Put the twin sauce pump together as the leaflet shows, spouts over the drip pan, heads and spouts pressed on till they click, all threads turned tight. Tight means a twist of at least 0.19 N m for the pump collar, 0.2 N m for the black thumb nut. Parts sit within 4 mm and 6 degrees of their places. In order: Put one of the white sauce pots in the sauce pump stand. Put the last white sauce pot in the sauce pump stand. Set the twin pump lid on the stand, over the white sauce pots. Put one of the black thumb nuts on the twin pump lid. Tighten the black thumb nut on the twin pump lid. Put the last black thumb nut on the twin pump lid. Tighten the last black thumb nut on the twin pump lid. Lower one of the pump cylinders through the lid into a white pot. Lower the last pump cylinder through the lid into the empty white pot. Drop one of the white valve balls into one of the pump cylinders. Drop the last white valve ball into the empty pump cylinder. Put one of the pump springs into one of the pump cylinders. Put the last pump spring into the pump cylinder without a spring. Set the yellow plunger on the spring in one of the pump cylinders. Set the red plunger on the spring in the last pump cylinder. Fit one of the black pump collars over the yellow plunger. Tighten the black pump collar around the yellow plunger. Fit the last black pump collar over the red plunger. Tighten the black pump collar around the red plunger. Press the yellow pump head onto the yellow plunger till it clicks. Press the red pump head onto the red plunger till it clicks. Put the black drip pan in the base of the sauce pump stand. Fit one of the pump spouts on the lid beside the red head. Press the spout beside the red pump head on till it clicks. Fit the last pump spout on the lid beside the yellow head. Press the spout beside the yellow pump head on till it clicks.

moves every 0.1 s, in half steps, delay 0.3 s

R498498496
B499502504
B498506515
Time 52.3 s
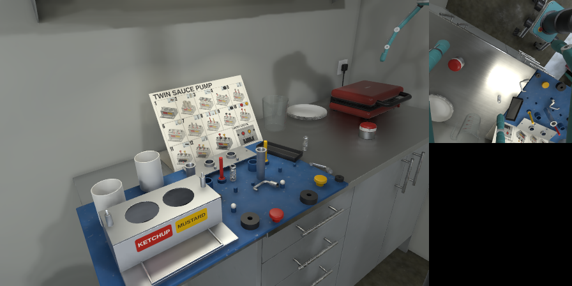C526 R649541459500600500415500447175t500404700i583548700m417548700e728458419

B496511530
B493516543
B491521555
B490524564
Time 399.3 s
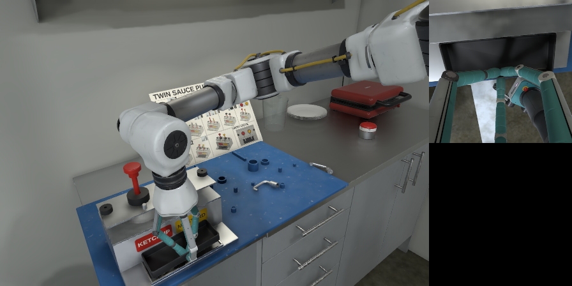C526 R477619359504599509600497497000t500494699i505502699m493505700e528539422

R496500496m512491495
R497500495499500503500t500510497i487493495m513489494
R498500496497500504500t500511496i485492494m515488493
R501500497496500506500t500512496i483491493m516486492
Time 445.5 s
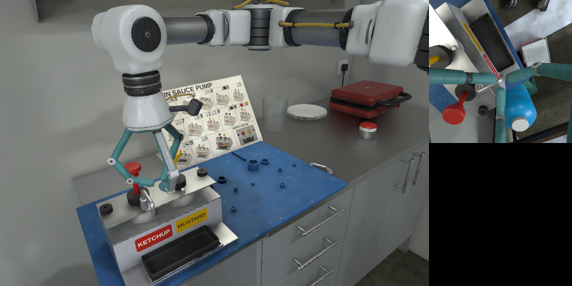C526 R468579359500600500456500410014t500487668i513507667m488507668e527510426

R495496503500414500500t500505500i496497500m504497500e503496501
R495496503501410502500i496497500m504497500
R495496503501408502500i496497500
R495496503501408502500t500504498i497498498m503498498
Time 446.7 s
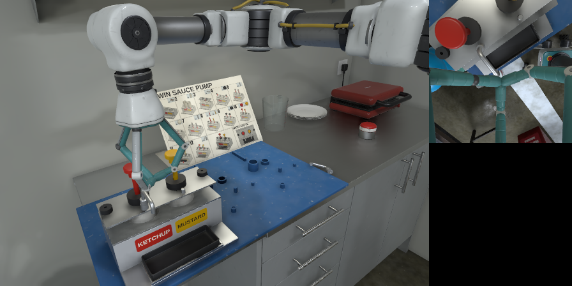C526 R464579362500600500588500453000t500496668i505503668m495503668e526511425

R495498503500408500500t500503498m503498498
R495496503501408502500
R493496504501408502500
R493496504501408502500
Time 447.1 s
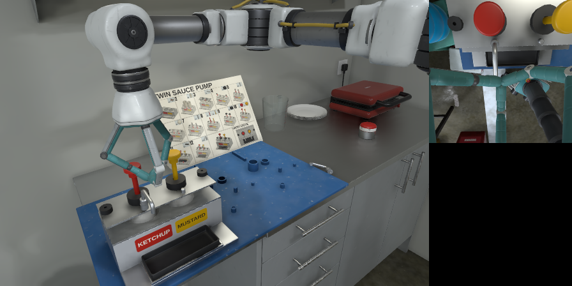C526 R463578363500600500600500510000t500496668i505504668m495504668e526510425

R493496504500408500500e502494499
R493496504500408500500
R491496504500408500500i497498498
R494502505500408500500
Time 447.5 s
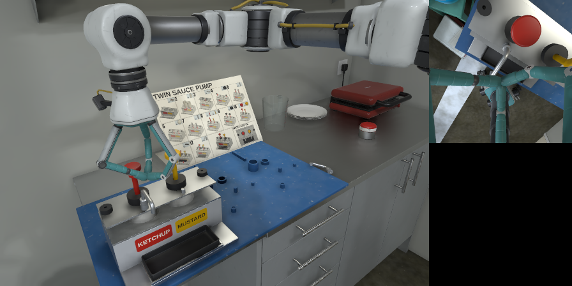C526 R461578364500600500578500563000t500496668i505504668m495504668e526511425

R494506505500408500500
R493512504500406500500
R493516504501406502500t500502497
R495520503501412502500
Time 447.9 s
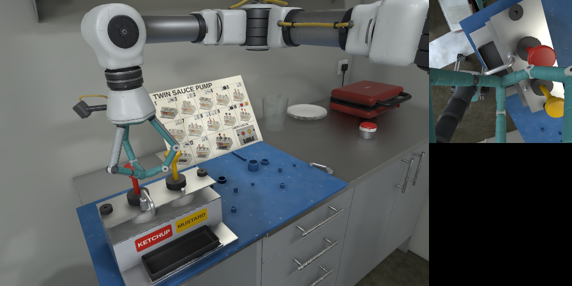C526 R459578366500600500530500595000t500496668i505504668m495504668e525510425

R496520502500420500500m503499498
R498520501500438500500
R497518499500462500500
R500512500
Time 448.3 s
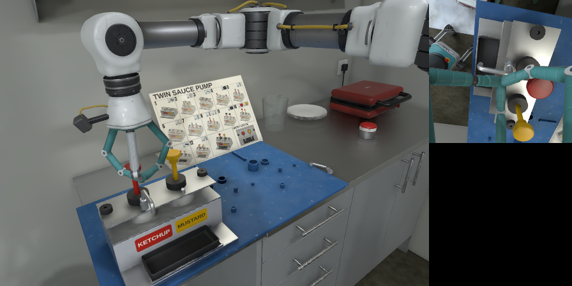C526 R458581367500600500472500596000t500495667i505503667m495504668e525512424

R502506499500494500500
hold
hold
hold
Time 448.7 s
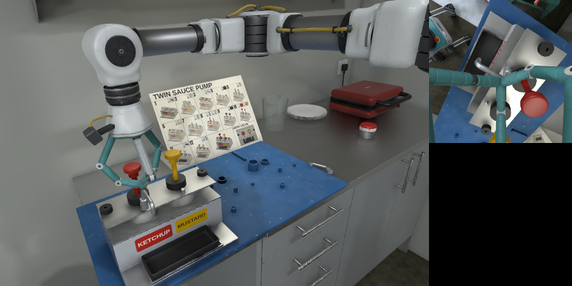C526 R457585367500600500446500584000t500495667i505503667m495504668e525513424

R504500498
R504506498
R506510499
R504510500
R504508498
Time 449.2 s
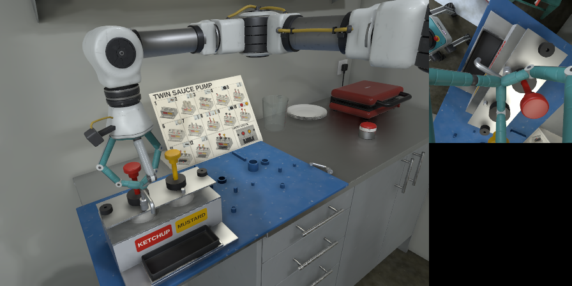C526 R457586368500600500445500583000t500495667i505503667m495504668e525514424

R503508496
R501506497
R499504498
R498502501t500509494i490494493m511494493
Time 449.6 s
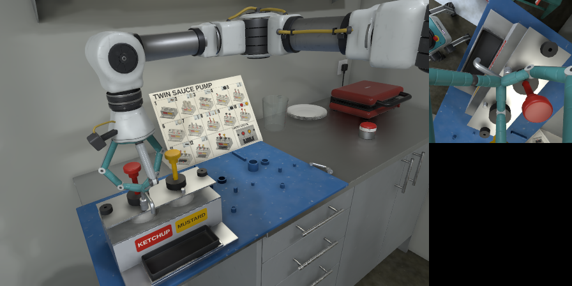C526 R457588368500600500445500583000t500495667i505503667m495504668e525514425

R498504501t500516489i482490487m518489486
Rt500519487i478487484m522487483
hold
hold
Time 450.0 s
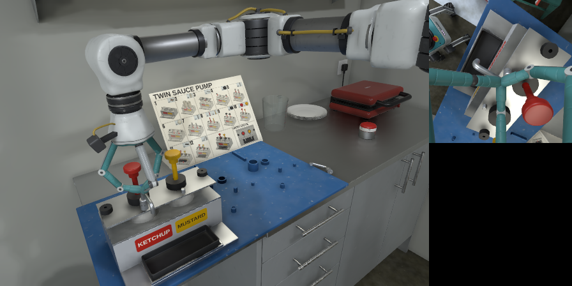C526 R457589368500600500445500583000t500496666i505503666m496504667e525515424

R503504501t500518488m522486484
R503506501
R501510502e504496504
R502514504e504502503
R500518504m522486485e504506503
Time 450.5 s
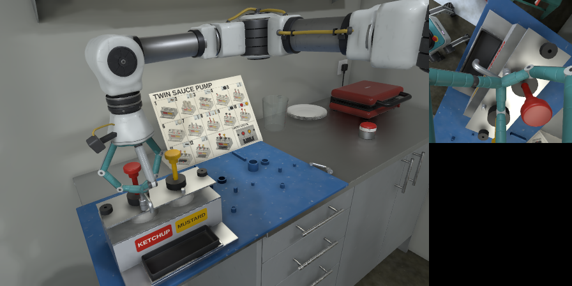C526 R457589368500600500445500583000t500497665i505503665m496503666e525515424

R501522506e504508503
R500524504
Rt500518489
R500524504
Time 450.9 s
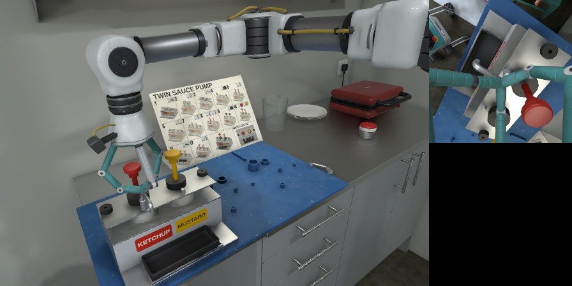C526 R457589368500600500445500583000t500497665i505503665m496503665e525514424

hold
hold
R501522506
R501518506
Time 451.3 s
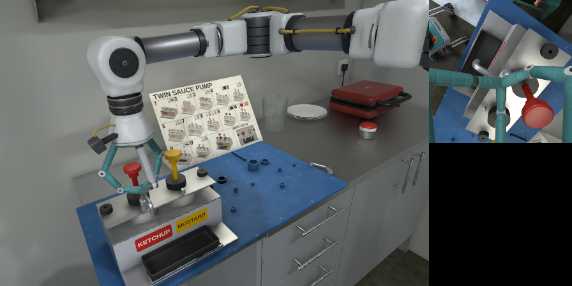C526 R457589368499600500445500583000t500497664i505503665m496503665e525514424

R500514504
R502504504
R502496504
R503486501
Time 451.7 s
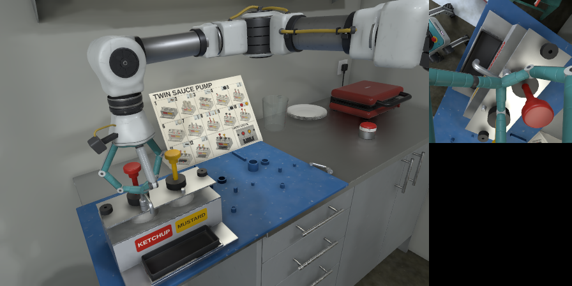C526 R457589368499600500445500583000t500497664i505503665m496503665e525514425

R504478500
R504474496
R506476495
R504484494
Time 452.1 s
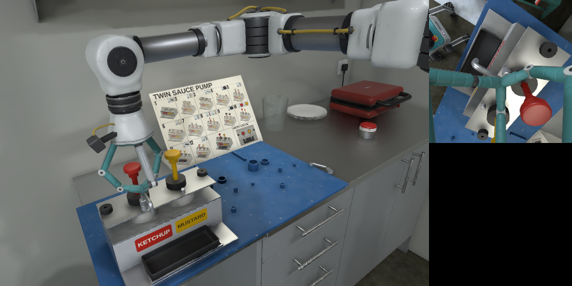C526 R457589369500600500445500583000t500497665i505503666m496503666e525514425

Rt500517489i480489486m520488486
Rt500512493i486492491m515491491
Rt500507496i491496495m509495495
Rt500502499i497499499m503498499
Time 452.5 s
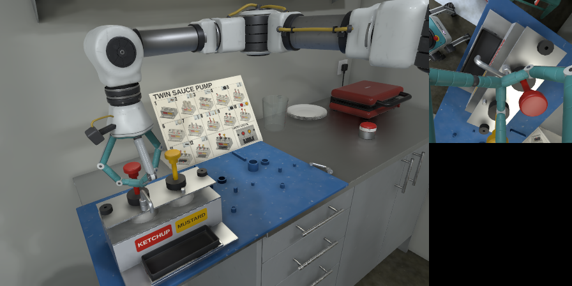C526 R457585368500600500445500583000t500497665i505503666m496503666e525513425

R504494500500502500500t500500499i499500500m501499500
R514480506500506500500t500496500i502502500m498501500
R530464516500510500500t500489500i508505500m491505500
R557452534498520501500t500484501i511507501m488507501
R581452551498530501500i510505501m490506501
R602466565498540501500t500495500
